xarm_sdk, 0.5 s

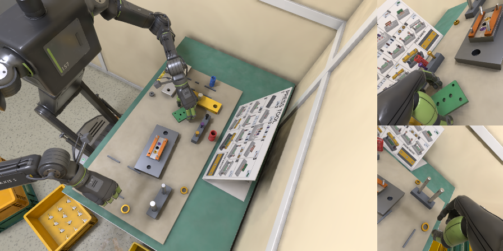R 461 -324 176, 0 0 -100, 100 9 0, 11, tips 15 28 125, 15 66 125, 6 43 74, -10 40 66, -22 39 59. L 496 147 31, 0 0 -100, -88 47 0, 70, tips 15 -5 124, 23 -89 125, 6 -89 125, -10 -40 66, -21 -39 60. Base. Camera 719 -380 972, -16 44 -88, 89 46 7
right.set_servo_cartesian([460.7, -324.3, 176.1, -179.8, 0.1, 95.1])
right.set_gripper_position(99)
right.move_thumb(14.8, 28.2, 124.6)
right.move_index(15.2, 65.6, 125.3)
right.move_middle(6.4, 43.0, 73.9)
right.move_ring(-9.9, 40.3, 65.9)
right.move_little(-21.6, 39.1, 59.4)
left.set_servo_cartesian([496.3, 147.0, 31.0, 179.9, -0.2, -117.8])
left.set_gripper_position(615)
left.move_thumb(15.2, -4.7, 124.1)
left.move_index(23.4, -89.2, 124.9)
left.move_middle(6.3, -89.3, 125.2)
left.move_ring(-10.1, -40.0, 66.1)
left.move_little(-21.0, -38.7, 60.0)
base.move(0.0, 0.0, 0.0)

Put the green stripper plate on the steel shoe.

right.set_servo_cartesian([460.7, -324.5, 176.1, -179.8, 0.1, 95.1])
right.set_gripper_position(97)
right.move_thumb(14.8, 28.3, 124.5)
right.move_index(15.1, 65.3, 125.2)
right.move_middle(6.4, 43.2, 73.4)
right.move_ring(-9.9, 40.4, 65.4)
right.move_little(-21.4, 39.1, 59.4)
left.set_servo_cartesian([497.0, 147.1, 22.6, 179.9, -0.2, -117.7])
left.move_thumb(15.2, -4.8, 124.2)
left.move_index(23.4, -89.1, 125.0)
left.move_middle(6.3, -89.1, 125.1)
left.move_ring(-10.1, -40.0, 65.9)
left.move_little(-20.8, -38.6, 60.1)
base.move(-0.2, 0.1, 0.0)
